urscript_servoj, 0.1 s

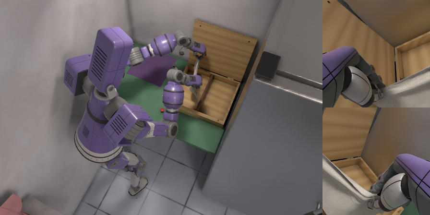R joints 47 8 -30 108 -13 -105 56, 529 -113 229, 17 2 -98, 83 -54 14, 0, tips 15 37 126, 24 51 126, 5 51 127, -10 43 56. L joints 79 3 -35 44 43 -61 -24, 690 23 229, 15 2 -99, -74 67 -10, 0, tips 15 -40 123, 24 -51 125, 7 -52 124, -10 -43 56. Torso joints 511. Base. Camera -205 -725 1687, 29 38 -88, 77 -64 -2
servoj([0.8222, 0.1457, -0.5294, 1.8911, -0.2324, -1.8401, 0.9821]) # right
rq_move(255) # right
set_thumb([0.015, 0.037, 0.126]) # right
set_index([0.024, 0.051, 0.126]) # right
set_middle([0.005, 0.051, 0.127]) # right
set_ring([-0.010, 0.043, 0.056]) # right
servoj([1.3844, 0.0472, -0.6053, 0.7720, 0.7506, -1.0559, -0.4170]) # left
rq_move(255) # left
set_thumb([0.015, -0.040, 0.123]) # left
set_index([0.024, -0.051, 0.125]) # left
set_middle([0.007, -0.052, 0.124]) # left
set_ring([-0.010, -0.043, 0.056]) # left
set_torso([0.511])
set_base([0.000, 0.000, 0.0000])

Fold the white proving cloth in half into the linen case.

servoj([0.8201, 0.1483, -0.5284, 1.8966, -0.2321, -1.8422, 0.9809]) # right
set_thumb([0.016, 0.056, 0.120]) # right
set_index([0.022, 0.043, 0.123]) # right
set_middle([0.005, 0.041, 0.122]) # right
servoj([1.3807, 0.0489, -0.6066, 0.7823, 0.7471, -1.0575, -0.4117]) # left
rq_move(254) # left
set_thumb([0.017, -0.049, 0.120]) # left
set_index([0.022, -0.046, 0.123]) # left
set_middle([0.006, -0.049, 0.123]) # left
set_ring([-0.010, -0.043, 0.055]) # left
set_base([0.023, 0.018, -0.0987])
